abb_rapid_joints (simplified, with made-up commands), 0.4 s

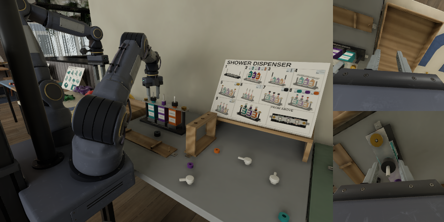R joints -37 69 -14 43 -5 78 141, 575 99 155, 0 0 -100, 95 -32 0, 46. L joints 20 1 19 104 -21 75 15, 372 298 280, 0 0 -100, -19 98 0, 38. Torso joints 515. Base. Camera -163 -608 444, 72 60 -35, 63 -77 -2
T_ROB_R: MoveAbsJ [-36.8,69.5,-13.6,43.1,-4.7,78.4,140.7], v10, fine, tool0;
T_ROB_R: g_MoveTo 46.3;
T_ROB_L: MoveAbsJ [20.3,1.4,19.0,103.7,-21.1,75.1,14.9], v10, fine, tool0;
T_ROB_L: g_MoveTo 38.1;
Set_torso [514.9];
Set_base [0.0,0.0,0.0];

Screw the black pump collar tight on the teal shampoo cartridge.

T_ROB_R: MoveAbsJ [-33.7,69.0,-5.0,43.1,-12.5,78.9,91.1], v100, fine, tool0;
Set_base [0.0,-0.1,0.0];
